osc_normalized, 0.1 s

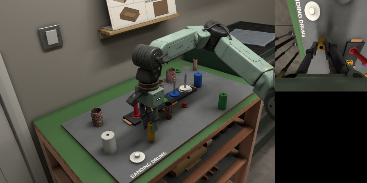R 535 300 87, 0 0 -100, 100 0 0, 23. Base. Camera 44 733 579, 69 -54 -48, -65 -76 -7

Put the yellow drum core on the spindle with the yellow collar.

[0.068, -0.064, 0.074, 0.000, 0.000, 0.000, 0.69, 0.000, 0.000, 0.000]
